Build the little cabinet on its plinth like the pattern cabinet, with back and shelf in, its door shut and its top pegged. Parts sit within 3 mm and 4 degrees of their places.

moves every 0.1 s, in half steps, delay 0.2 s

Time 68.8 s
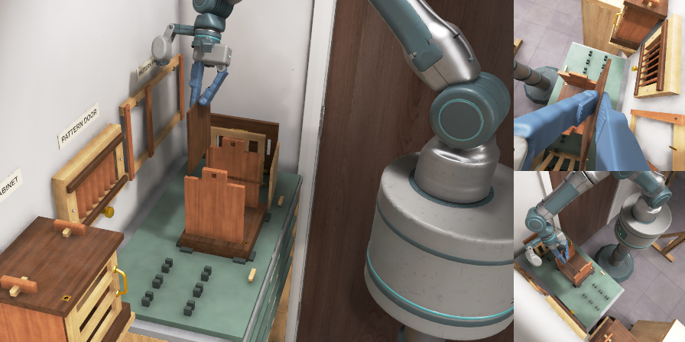C531 R473651561487587452403499525004e550549545

R501508498
R503508497
R504508499
R504508499
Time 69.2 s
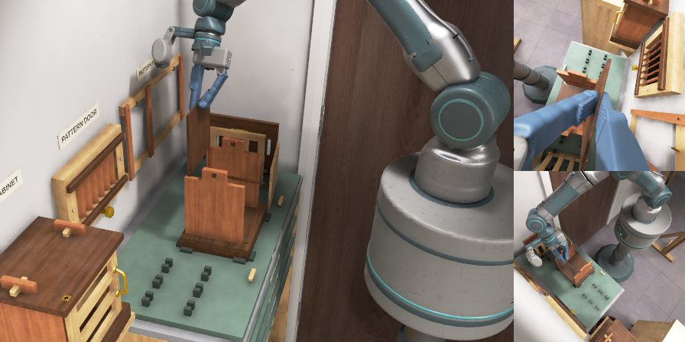C531 R473653562487587452403499525004e550549545

hold
hold
hold
hold
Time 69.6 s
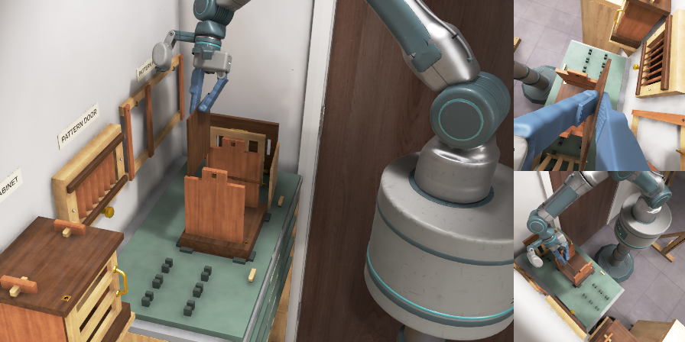C531 R473655561487587452403499525004e549550546

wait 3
R503516497
R503538497
R502554500
R502560500
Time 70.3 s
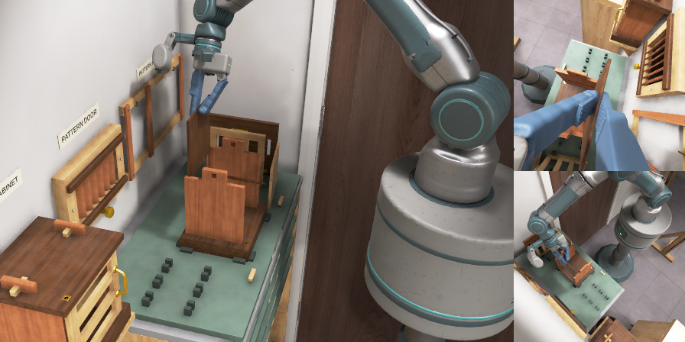C531 R473658561487587452403499525004e549550546

R504562499
R504562499
R504560499
R502562500
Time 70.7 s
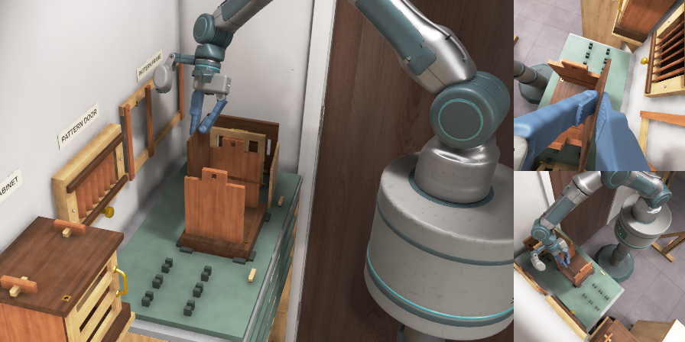C531 R473671561487587452403499525004e545556548

R502562500
R502560500
R504554499
R504544499
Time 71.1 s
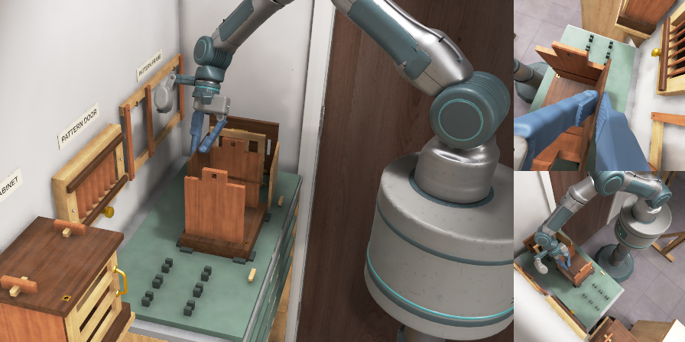C531 R473685561487587452403499525004e541564551

R502530500
R502518500
hold
hold
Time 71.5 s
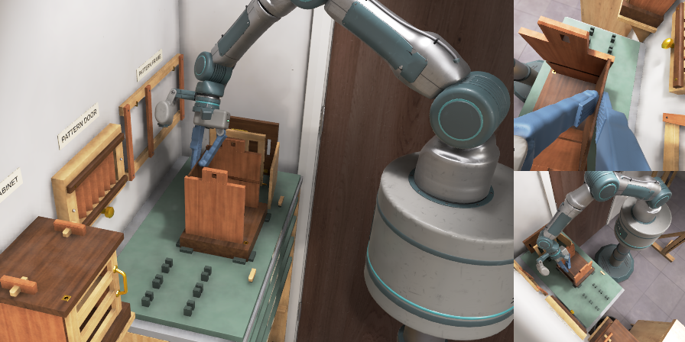C531 R473694561487587452403499525004e538570553

hold
hold
R504500499500500500514
hold
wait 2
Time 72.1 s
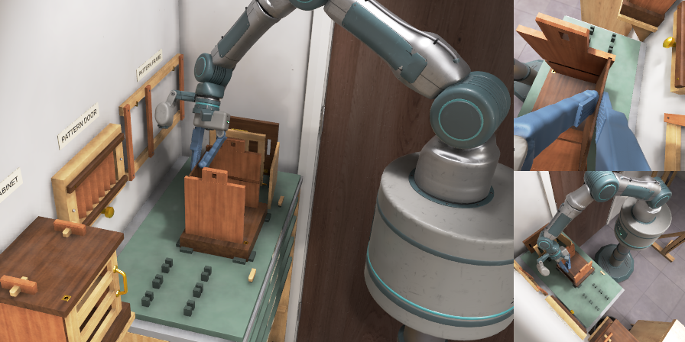C531 R473694561487587452403499525004e538571553

R500496498
R494496500
R494484501
R499464504
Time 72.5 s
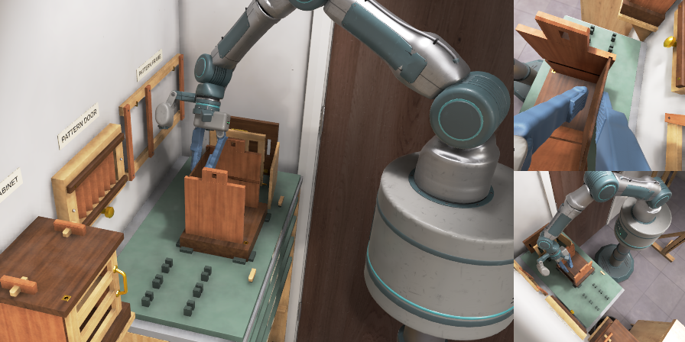C531 R473694561487587452403499525020e537571554

R504438509
R512416514
R529416526500498500506
R553436547500496500500
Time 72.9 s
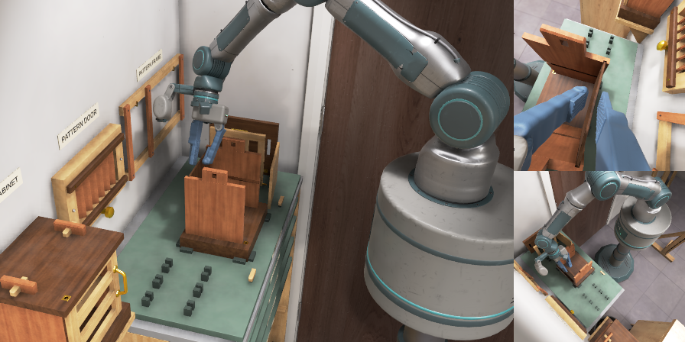C531 R472688562487587452403499525020e539568553

R572462561500496498500
R584482568500494498500
R585498567
R586510565500496498500
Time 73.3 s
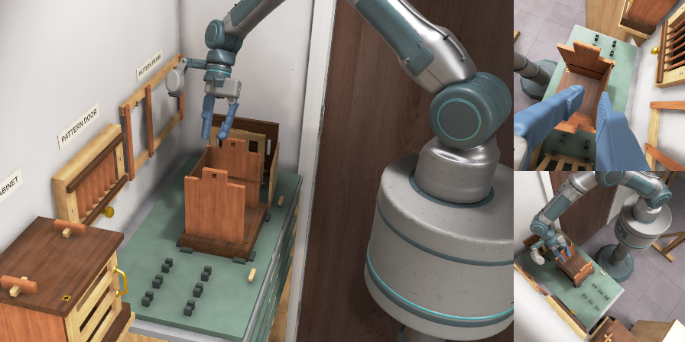C531 R481674571488587452403499523026e547559555

R585522562500496498500
R584532558500496498500
R582542553500496500500
R581548549500494500500
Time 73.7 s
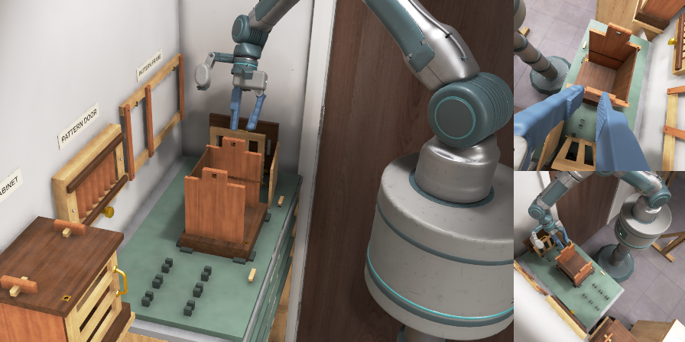C531 R499676586489587451402499520026e556558563

R575556543
R565562537502496498500
R549560524502496498500
R526550508
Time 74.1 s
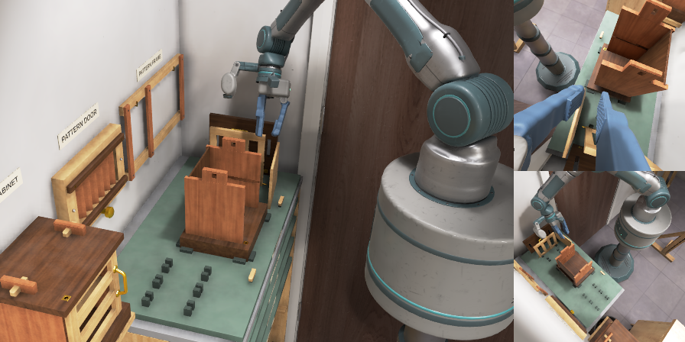C531 R516687597491586450401499517026e562564573

R508534497
hold
R499500496
hold
